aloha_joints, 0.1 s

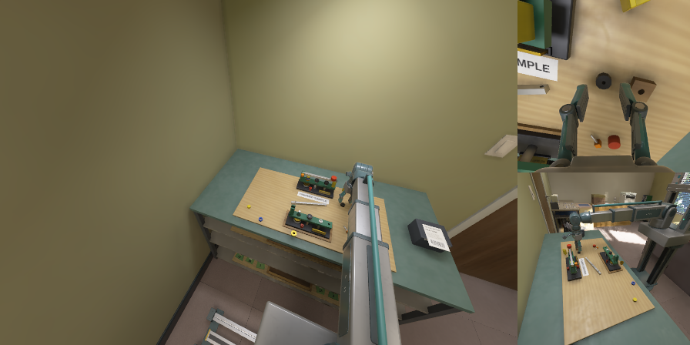R joints 2 86 133 133 0 -86 -20, 774 -31 60, 0 0 -100, 30 -95 0, 43. Torso joints 629. Base. Camera 32 201 844, 68 27 -69, 37 -93 0
[0.043, 1.499, 0.133, 0.133, 0.000, -1.496, -0.350, 0.45, 0.629, 0.000, 0.000, 0.000]

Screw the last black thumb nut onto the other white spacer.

[0.043, 1.487, 0.134, 0.133, 0.000, -1.484, -0.377, 0.45, 0.629, 0.000, 0.000, 0.000]
